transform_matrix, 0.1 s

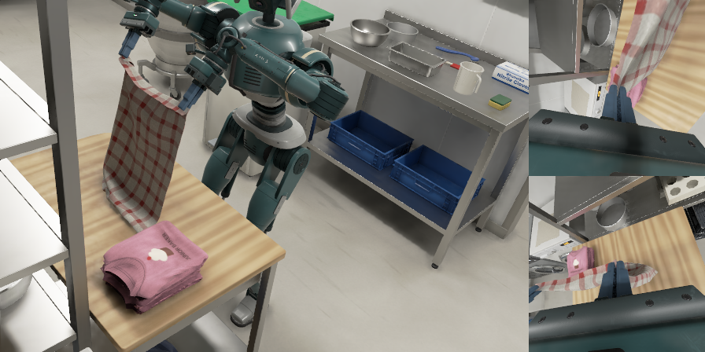R 469 -125 1230, 67 22 -71, 4 -96 -26, 2. L 468 157 1195, 65 -1 -76, -76 0 -65, 2. Base. Camera 1255 1126 1892, -62 -52 -58, -71 69 14
right matrix: 0.744 0.041 0.667 0.469 -0.146 -0.964 0.222 -0.125 0.652 -0.263 -0.711 1.230; gripper: 0.002
left matrix: -0.009 -0.756 0.655 0.468 -1.000 0.001 -0.012 0.157 0.008 -0.655 -0.756 1.195; gripper: 0.002
base: 0.000 0.000 0.000

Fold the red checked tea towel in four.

right matrix: 0.788 0.026 0.615 0.451 -0.144 -0.964 0.225 -0.125 0.599 -0.266 -0.756 1.215; gripper: 0.000
left matrix: -0.008 -0.788 0.615 0.450 -1.000 0.005 -0.007 0.157 0.002 -0.615 -0.788 1.180; gripper: 0.000
